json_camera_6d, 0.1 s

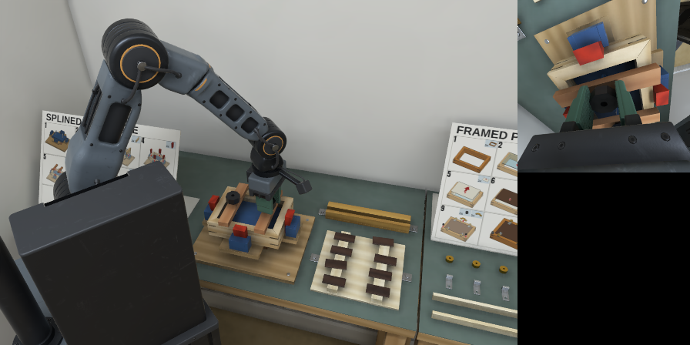R 25 73 1114, 5 79 61, -44 57 -69, 33. Base. Camera 882, -4 -79 -61
{"arm": {"position": [0.025, 0.073, 1.114], "rotation": [0.894, 0.240, -0.377, -0.445, 0.565, -0.695], "gripper": 0.033}, "base": [0.000, 0.000, 0.000]}

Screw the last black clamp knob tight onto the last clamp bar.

{"arm": {"position": [0.023, 0.073, 1.114], "rotation": [0.552, 0.489, -0.675, -0.833, 0.362, -0.419], "gripper": 0.001}, "base": [0.000, 0.000, 0.000]}
